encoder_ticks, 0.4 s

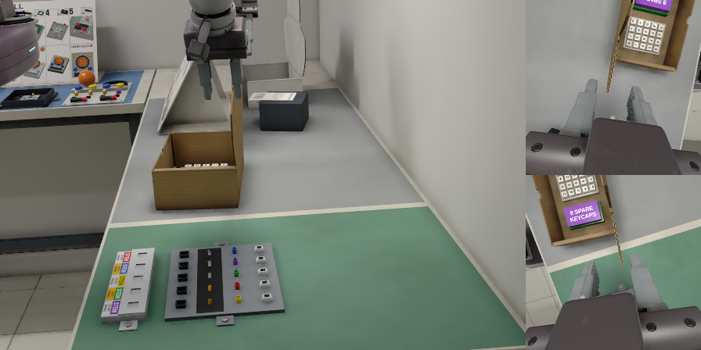R joints 7 53 -6 84 -152 -54 66, 555 -164 242, 2 38 -93, 100 -2 1, 40. L joints 9 55 -11 87 -153 -54 66, 555 183 243, 2 -38 -93, -100 -4 -1, 39. Torso joints 801. Base. Camera 674 -1298 513, -5 93 -35, 100 4 -4
2127,2647,1983,3009,317,1437,2800,40,2151,2675,1928,3034,312,1430,2796,39,801,0,0,2048

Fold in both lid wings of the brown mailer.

2124,2667,1975,2976,308,1407,2794,40,2150,2684,1925,3017,307,1416,2791,39,801,0,0,2048
